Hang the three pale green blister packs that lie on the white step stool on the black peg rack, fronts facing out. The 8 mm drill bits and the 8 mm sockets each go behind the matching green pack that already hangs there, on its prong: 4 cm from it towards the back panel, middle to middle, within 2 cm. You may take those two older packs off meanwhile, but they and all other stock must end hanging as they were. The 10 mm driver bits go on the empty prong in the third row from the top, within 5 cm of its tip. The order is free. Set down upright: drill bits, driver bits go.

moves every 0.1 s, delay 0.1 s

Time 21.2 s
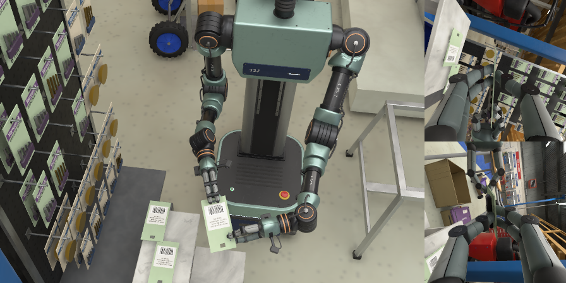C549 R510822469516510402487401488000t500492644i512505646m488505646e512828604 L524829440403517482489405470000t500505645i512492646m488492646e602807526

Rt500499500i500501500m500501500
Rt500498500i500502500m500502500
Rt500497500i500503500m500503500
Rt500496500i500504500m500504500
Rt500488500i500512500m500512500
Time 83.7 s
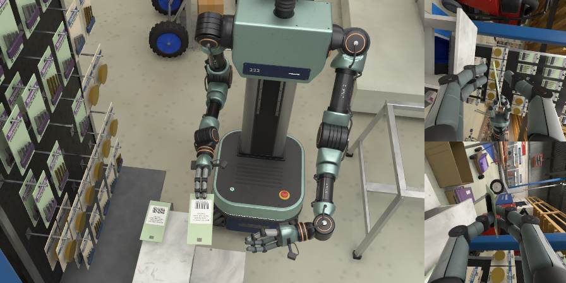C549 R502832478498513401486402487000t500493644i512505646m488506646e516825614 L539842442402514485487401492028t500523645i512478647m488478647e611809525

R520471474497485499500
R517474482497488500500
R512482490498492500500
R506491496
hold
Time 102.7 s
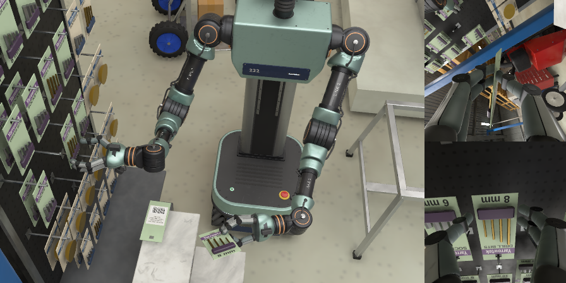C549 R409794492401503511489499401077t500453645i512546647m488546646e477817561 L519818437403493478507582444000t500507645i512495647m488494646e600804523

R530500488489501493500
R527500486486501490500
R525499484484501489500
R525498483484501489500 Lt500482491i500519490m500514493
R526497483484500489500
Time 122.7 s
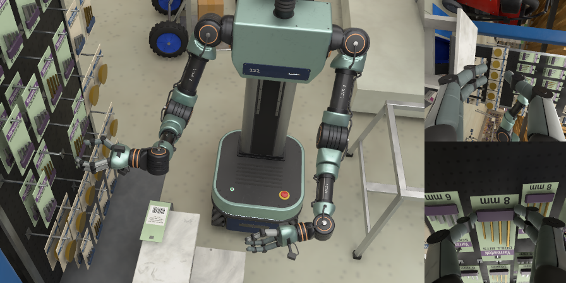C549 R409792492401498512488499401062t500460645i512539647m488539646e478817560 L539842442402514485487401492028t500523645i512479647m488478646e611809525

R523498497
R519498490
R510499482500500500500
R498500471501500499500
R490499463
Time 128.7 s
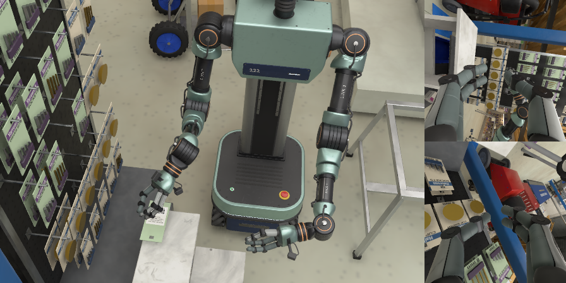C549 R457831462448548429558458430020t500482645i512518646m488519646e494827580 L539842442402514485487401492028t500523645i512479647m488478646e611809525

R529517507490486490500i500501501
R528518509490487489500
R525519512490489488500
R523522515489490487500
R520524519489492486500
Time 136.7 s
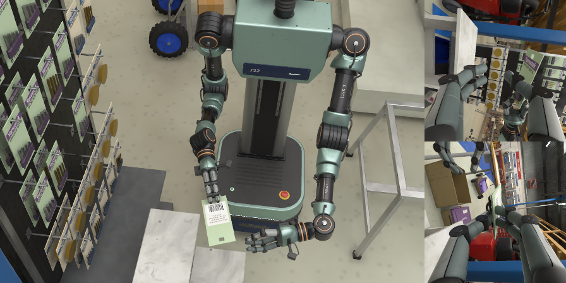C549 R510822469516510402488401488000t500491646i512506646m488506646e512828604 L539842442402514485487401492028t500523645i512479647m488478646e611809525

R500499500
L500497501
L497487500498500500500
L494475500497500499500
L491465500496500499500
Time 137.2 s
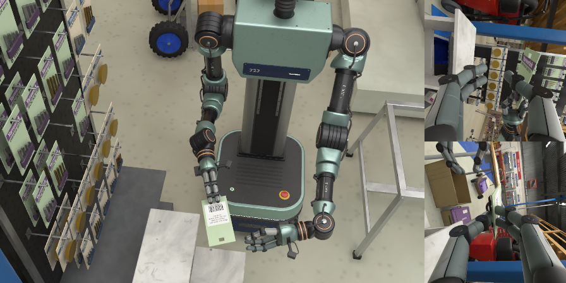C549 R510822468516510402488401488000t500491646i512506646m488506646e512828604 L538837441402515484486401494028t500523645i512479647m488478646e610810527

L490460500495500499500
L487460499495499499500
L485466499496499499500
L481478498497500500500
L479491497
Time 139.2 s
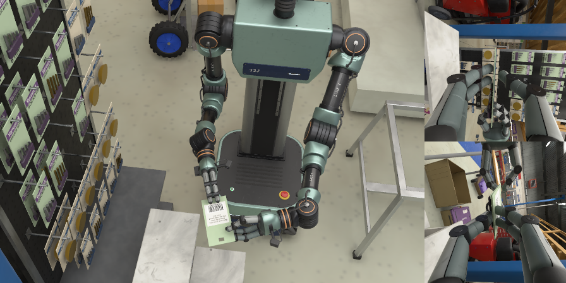C549 R510822468516510402488401488000t500491646i512506646m488506646e512828604 L523820439403515483485401502008t500513645i512490647m488488646e601807526

Lt500496500i500505500m500504500
Lt500496500i500501499m500505500
Lt500496500i500500499m500505500
Lt500501500i500502499m500500499
Lt500493497i500509497m500505497
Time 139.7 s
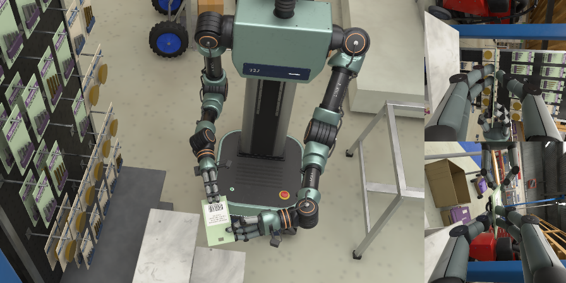C549 R510822468516509402488401489000t500493645i512506646m488506646e512828604 L523820439403515483485401502000t500509646i512491647m488492647e601807526

Lt500486492i500515494m500511494
Lt500480489i500518492m500515493
Rt500517490i500489495m500491496
Rt500506498i500496499m500497499 Lt500482490
Rt500499500i500501500m500501500
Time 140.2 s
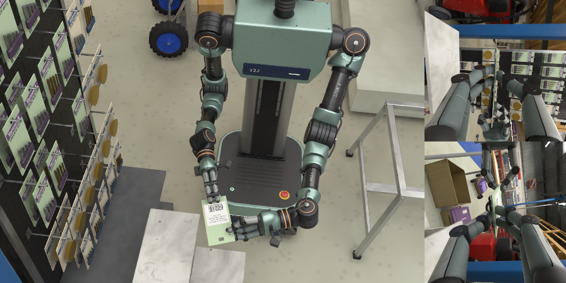C549 R510822468516509402488401489000t500492645i512506646m488506646e512828604 L523820439403515482485401502000t500507644i512494646m488494645e601807526

Rt500498500i500502500m500502500
Rt500497499i500504500m500503500
Rt500497499i500505500m500504500
Rt500488499i500513500m500512500
Rt500481500i500516500m500516501
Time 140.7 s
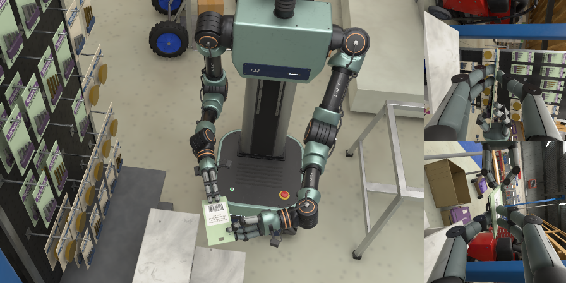C549 R510822468516510402488401488006t500488645i512510647m488510646e512828604 L523820439403515482485401502000t500507644i512495646m488494645e601807526

Rt500486500
Rt500494500
hold
Li500514493
R500499502
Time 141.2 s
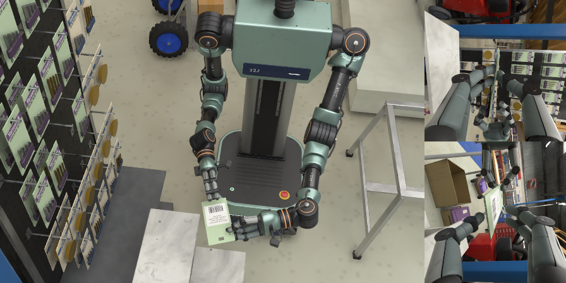C549 R510822468516509402488401488035t500473645i512525647m488525647e512828604 L523820439403515483485401502000t500507644i512495646m488493646e601807526

R499498510
R497497519
R496496524
R496496526
R496497526
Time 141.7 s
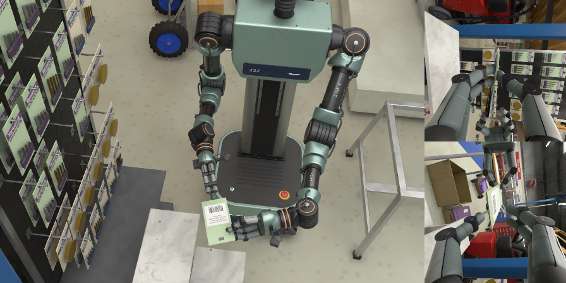C549 R508821478516510402488401488035t500473645i512525647m488525647e509826614 L523820439403515483485401502000t500507644i512495646m488493646e601807526

R496497525 L500499501501500500500
R497497523 L500499501505499501500
R497497519t500496501i500505500m500505500 L500498501509498503500
R498498511t500487501i500513500m500513500 L499498501514498504500
R500499504t500479500i500521500m500521500 L499499500517498505500
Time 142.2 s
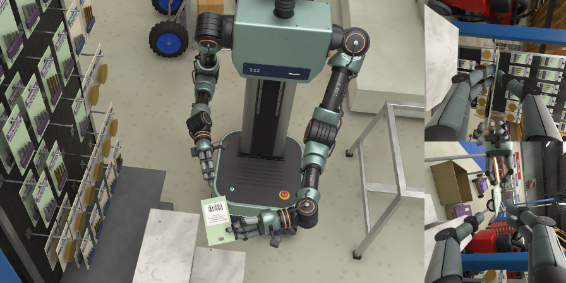C549 R506820488516510402488401488043t500470646i512529647m488529647e503822624 L523820439403514482488401489000t500507644i512495646m488493646e601807526

R501499501i500517500 L499498500518498505500
L499498500518498505500
Rt500496500 L499498501519498505500
L499498501519497505500
L499499501519497505500
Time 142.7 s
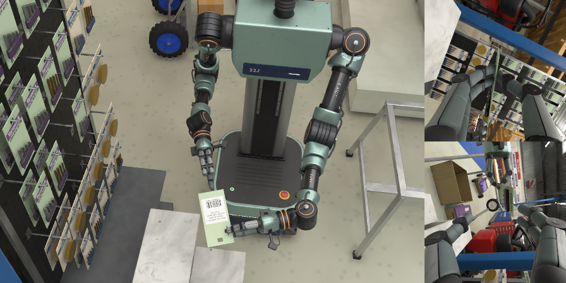C549 R507820488516509402488401488077t500452645i512546647m488546647e503822625 L522819439402511483498410456000t500507644i512495646m488493646e600806525

L499499501518498506500
L499498500518499506500
L499498500518498505500
L499498501518498505500
L499499502518499505500
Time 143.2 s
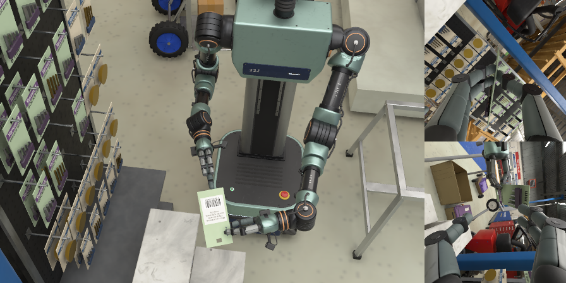C549 R507820488516510402488401488077t500452646i512546647m488546647e503822625 L521819439402508482507428431000t500507644i512495646m488493646e600806525

L500498501519499505500
L500498500518499505500
L500499500519498505500
R501498499500499499500 L499498500519498505500
R505494490502497496500 L499498501518499506500
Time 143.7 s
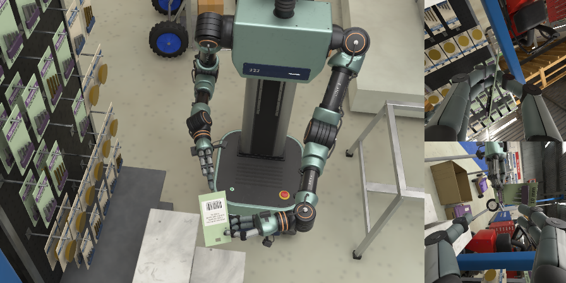C549 R507820488517509402487402488077t500452646i512546647m488546647e503822624 L520819438402505482515460409000t500507644i512495646m488493646e600805525

R509488480504494493500 L499498500518499506500
R513480470506493490500 L500499500519499505500
R515474465509492488500 L500499500518499505500
R513469465511493488500 L500499500517500505500
R510466466513494488500 L500498500518500505500
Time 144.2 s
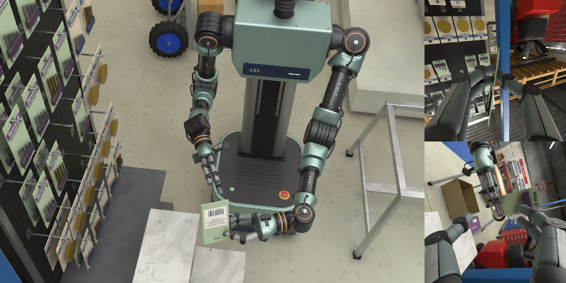C549 R513809472531518406472408473077t500452646i512546647m488546647e502828601 L520819438402501481519494402000t500507644i512495646m488493646e600805524

R506463469514497489500 L499498501519499506500
R503462473515499490500 L499499501519499506500
R499463477515502490500 L500498501518500505500
R497467480515504490500 L500497500518500505500
R495471482514506490500 L500498500518500505500
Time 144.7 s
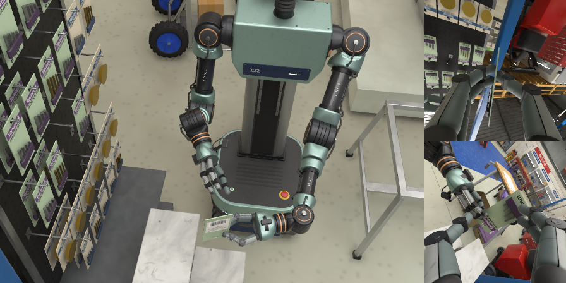C549 R514791458536535413454426451077t500452646i512546647m488546647e498825566 L519819438402499480518530406000t500507644i512495646m488493646e600805524

R494475483514508491500 L500498501518500506500
R493477483514509491500 L500499501518500506500
R493481484513509491500 L500499501518500505500
R493483484513510491500 L500498500518500505500
R495487484513510491500 L500498500518500506500
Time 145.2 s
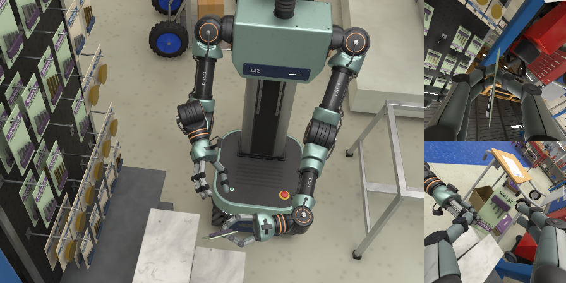C549 R510781449531549418436447444077t500452646i512546647m488546647e498816548 L519818437402496480514559420000t500507644i512495646m488493646e600804524

R496489483512510491500 L500498500517500506500
R496492482512510492500 L500499501517500505500
R498497481513511492500 L500499501514501504500
R501501480513511492500 L501499501510501503500
R502505479512510492500 L501498500505500502500
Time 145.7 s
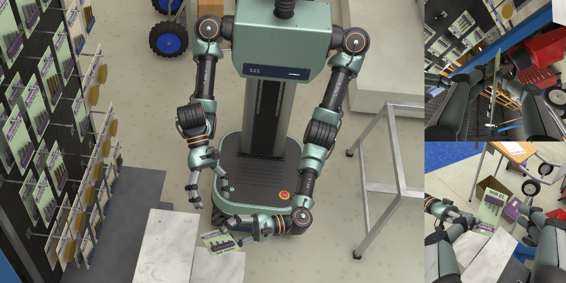C549 R508779438524565428418474449077t500452646i512546647m488546647e501801531 L519818437403493479507581442000t500507644i512494646m488494646e600804523

R504508478513510493500
R505510480513511494500
R507509481513511494500
R509509484513511494500
R509508487513510496500
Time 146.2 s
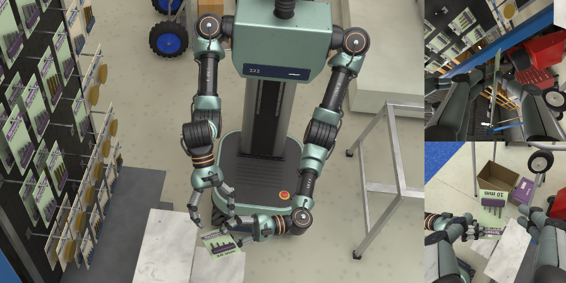C549 R511785427520578441407497463077t500452646i512546647m488546647e505790522 L519819436403493478507582444000t500507644i512494646m488494646e600804523

R508506491511508498500
R506504494508506499500
R504502498504504499500
hold
hold
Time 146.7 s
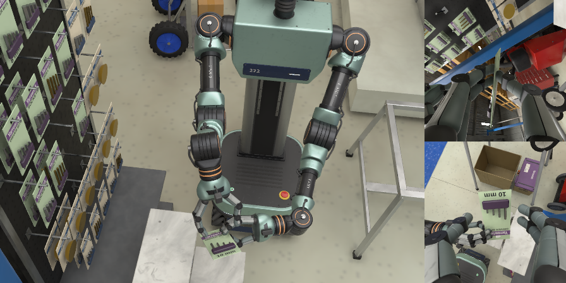C549 R513787424517585450404503472077t500452646i512546647m488546647e507783519 L519819436403493478507582443000t500507644i512494646m488494646e600804523

hold
hold
hold
hold
R500498502
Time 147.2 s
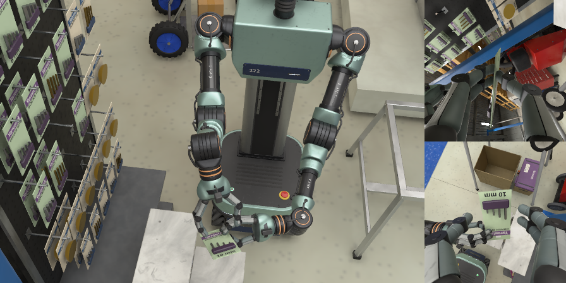C549 R513787424517585450404503472077t500452646i512546647m488546647e507783519 L519819437403493478507582443000t500507644i512494646m488494646e600804523

hold
hold
hold
R501510496498499500500
R503521491496498499500
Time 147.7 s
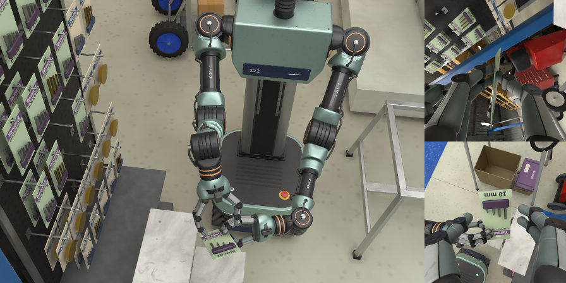C549 R513789424518584449404503471077t500452646i512546647m488546647e507784519 L519818437403493478507582443000t500507644i512494646m488494646e600804523

R504526488
R504524487498499499500
R505519489 L501498502
R504515492499500500500
R503508496
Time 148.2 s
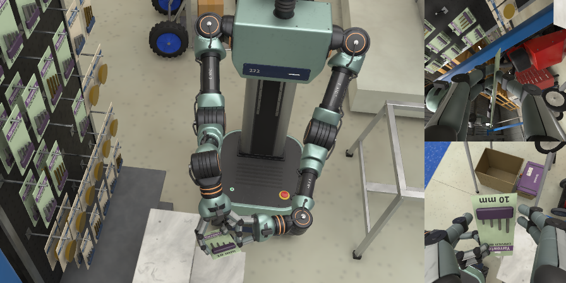C549 R515801417520582447405503470077t500452646i512546647m488546647e508786521 L519819437403493478507582443000t500507644i512494646m488494646e600804524

R501502499
hold
hold
Rt500505500i500496500m500496500
Ri500495500
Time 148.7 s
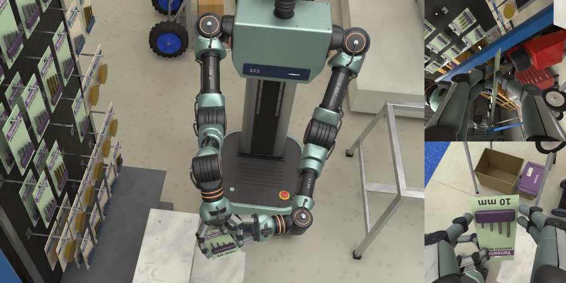C549 R516802416520582446405503470077t500452646i512546647m488546647e508786521 L519818437403493478507582443000t500507644i512494646m488494646e600804524

Rt500505500m500495500
Rt500504500i500495500m500495500
Rt500504500i500495500m500495500
Rt500504500i500495500m500495500
Rt500500499i500500499m500495500
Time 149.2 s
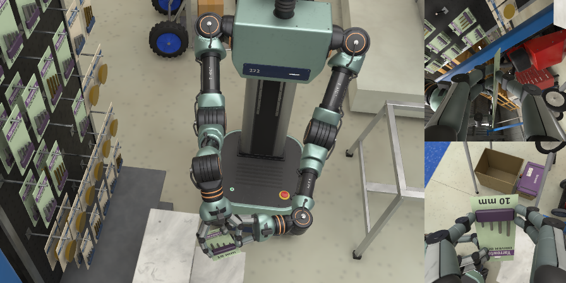C549 R516802416520582446405503470065t500458646i512540647m488540647e508786521 L519818437403493478507582443000t500507644i512494646m488494646e600804524

Rt500504500i500498500m500498500
Rt500509499i500494499m500495499
Rt500513499i500491499m500493499
Rm500492499
Rt500512498i500490499m500490499
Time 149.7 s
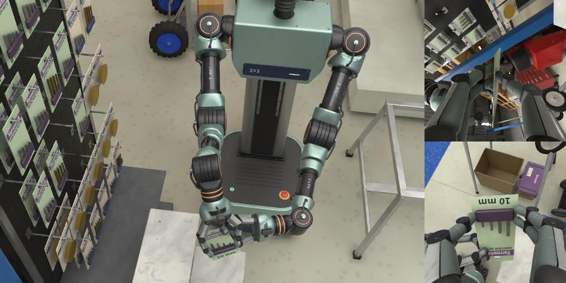C549 R516802416520582446405503470063t500459645i512539646m488539647e508786521 L519818437403493478507582443000t500507644i512494646m488494646e600804524

hold
hold
Lt500490495i500508497m500507497
Lt500501500i500501500m500501500
Lt500502500i500499500m500499500
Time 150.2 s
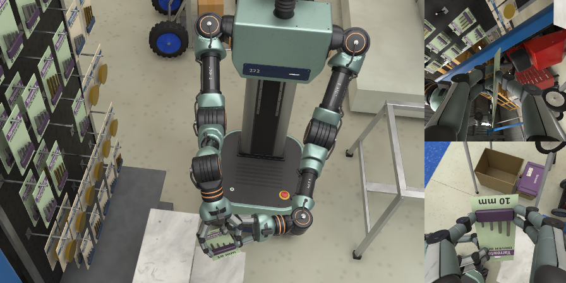C549 R516802416520582446405503470063t500460645i512539646m488539647e508786521 L519818437403493478507582443000t500508644i512494647m488494646e600804524

Lt500503500i500497500m500497500
Lt500503500i500496500m500496500
Lt500508500i500490500m500491500
Lt500513500i500487499m500487500
Lt500510501i500489500
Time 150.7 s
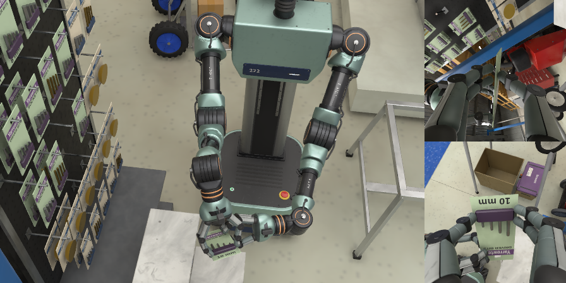C549 R516802416520582446405503470062t500460645i512539646m488539647e508786521 L519818437403493478507582443014t500517645i512485647m488486646e600804524

Li500493500m500493501
hold
L506499503t500501500
L516500505m500499500
R495498501499500501500 L526501507
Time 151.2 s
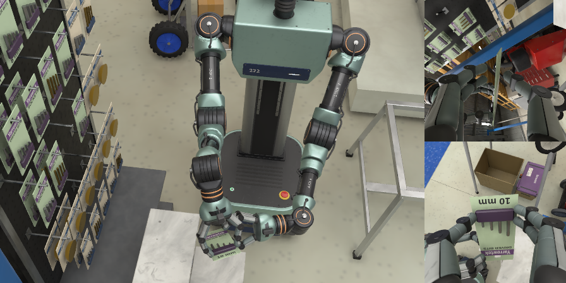C549 R516802416520582446405503470062t500460645i512539646m488539647e508786521 L522819437403493478507582443027t500523646i512478647m488479647e601806525

R486498499499500502500 L531501508
R481500500500498506500 L530501508
R484502504500496512500 L525500507
R488503508499495516500 L517499505
R489503510499494518500 L509499503
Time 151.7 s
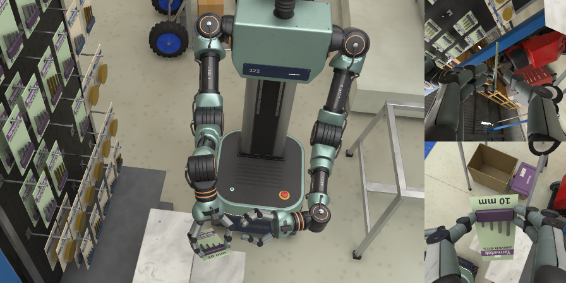C549 R508803417509584446407488465062t500460645i512539646m488539647e507787521 L536820440403493478507582443028t500523645i512478647m488478647e608813531

R488503511500495519500
R487502512501495519500
R487501513502495518500
R487498514502496518500
R486498515503496519500
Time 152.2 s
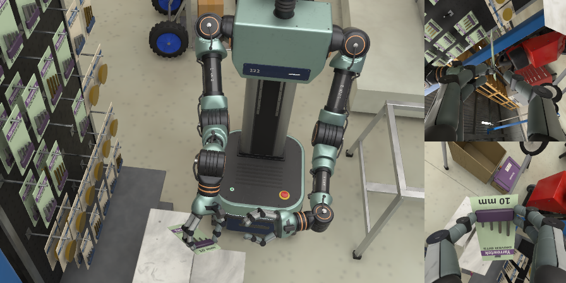C549 R501804423489584447418462457062t500460645i512539646m488539647e511791524 L536820441403493478507582443028t500523645i512478647m488478647e609813531

R485497517504496519500
R483497518505497518500
R481497519505498518500
R479497521506498518500
R478497523508499518500
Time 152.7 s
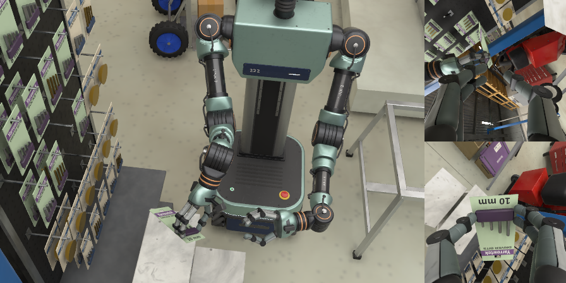C549 R490803433461579453440440447062t500460645i512539646m488539647e517798529 L536820441403493478507582443028t500523645i512478647m488478647e609813531

R476497523509499517500
R475499524509500517500
R473499525509500517500
R472499526510500516500
R471498526511501516500
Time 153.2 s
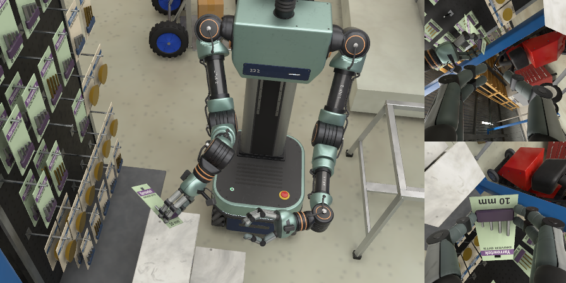C549 R476803446439571465460434436062t500460645i512539646m488539647e518803534 L536820441403493478507582443028t500523645i512478647m488478647e609813531

R470499526512501516500
R472500525512501515500
R471499525512502514500
R470499525513502514500
R470499525513501514500
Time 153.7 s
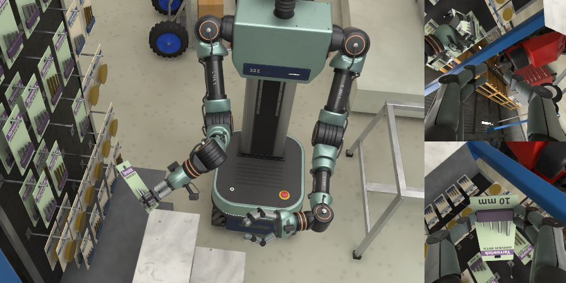C549 R459802460420558482476442422062t500460645i512539646m488539647e513809539 L536820441403493478507582443028t500523645i512478647m488478647e609813531

R470498525513501514500
R471498524514501514500
R470497523514502514500
R471497522514502513500
R472496522514501512500
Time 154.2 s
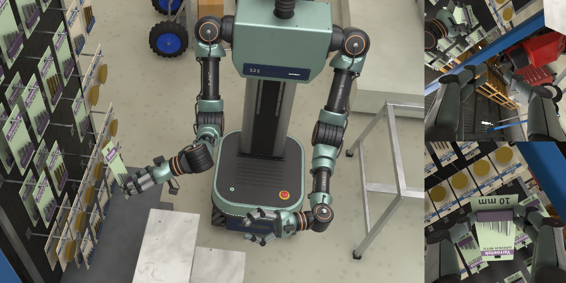C549 R443801472408539496487459410062t500460645i512539646m488539647e505814545 L536820441403493478507582443028t500523645i512478647m488478647e609813531

R473494522514501512500
R474493521514502512500
R475491521515502512500
R478491520515502512500
R480490520514502512500
